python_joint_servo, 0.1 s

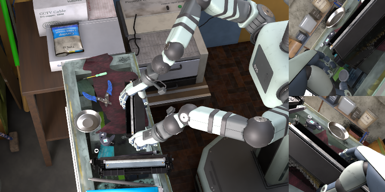R joints 122 7 56 83 50 2 3, 610 -6 34, 4 24 -97, 99 -16 0, 65, tips 14 -1 105, 18 76 106, 4 77 106, -11 77 102. L joints 122 31 52 90 42 -2 -37, 609 157 12, -3 -6 -100, -98 19 1, 23, tips 14 -15 91, 14 -64 91, 6 -37 62, -8 -34 56. Torso joints 705. Camera 829 1008 1500, -15 -58 -80, -98 21 2
right.servo_j([2.134, 0.123, 0.985, 1.452, 0.869, 0.029, 0.051])
right.gripper.move(0.065)
right.move_thumb(0.014, -0.001, 0.105)
right.move_index(0.018, 0.076, 0.106)
right.move_middle(0.004, 0.077, 0.106)
right.move_ring(-0.011, 0.077, 0.102)
left.servo_j([2.127, 0.536, 0.912, 1.571, 0.739, -0.030, -0.650])
left.gripper.move(0.023)
left.move_thumb(0.014, -0.015, 0.091)
left.move_index(0.014, -0.064, 0.091)
left.move_middle(0.006, -0.037, 0.062)
left.move_ring(-0.008, -0.034, 0.056)
torso.move(0.705)

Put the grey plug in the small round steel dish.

right.servo_j([2.132, 0.125, 0.985, 1.453, 0.868, 0.030, 0.051])
right.gripper.move(0.050)
right.move_thumb(0.014, 0.037, 0.103)
right.move_index(0.017, 0.053, 0.104)
right.move_middle(0.003, 0.065, 0.104)
right.move_ring(-0.010, 0.071, 0.102)
left.servo_j([2.123, 0.535, 0.910, 1.568, 0.735, -0.029, -0.651])
left.move_thumb(0.013, -0.015, 0.091)
left.move_index(0.014, -0.064, 0.092)
left.move_middle(0.006, -0.036, 0.062)
left.move_ring(-0.008, -0.034, 0.055)
